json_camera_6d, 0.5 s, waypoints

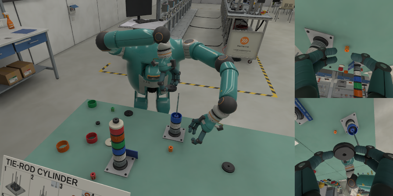R 104 -45 887, 20 90 39, 62 -42 66, 47, tips 0 -32 131, 12 31 131, -12 32 132. L 208 183 923, -49 66 57, -9 61 -79, 30, tips 0 24 129, 12 -23 131, -12 -23 131. Base. Camera 746, 1 -84 -54
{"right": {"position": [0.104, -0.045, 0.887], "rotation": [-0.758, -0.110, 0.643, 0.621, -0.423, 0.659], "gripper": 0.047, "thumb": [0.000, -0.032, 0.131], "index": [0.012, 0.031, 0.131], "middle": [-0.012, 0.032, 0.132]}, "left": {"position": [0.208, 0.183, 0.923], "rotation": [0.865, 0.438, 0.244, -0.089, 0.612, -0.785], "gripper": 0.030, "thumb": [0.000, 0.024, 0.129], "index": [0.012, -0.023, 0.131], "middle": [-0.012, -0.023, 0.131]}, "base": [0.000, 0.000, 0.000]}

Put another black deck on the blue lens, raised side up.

{"right": {"position": [0.149, -0.077, 0.902], "rotation": [-0.835, -0.057, 0.547, 0.506, -0.471, 0.723], "gripper": 0.031, "thumb": [0.000, -0.025, 0.128], "index": [0.012, 0.026, 0.130], "middle": [-0.012, 0.025, 0.130]}, "left": {"position": [0.208, 0.183, 0.923], "rotation": [0.865, 0.439, 0.244, -0.089, 0.612, -0.786], "gripper": 0.030, "thumb": [0.000, 0.025, 0.129], "index": [0.012, -0.023, 0.131], "middle": [-0.012, -0.023, 0.131]}, "base": [0.000, 0.000, 0.000]}
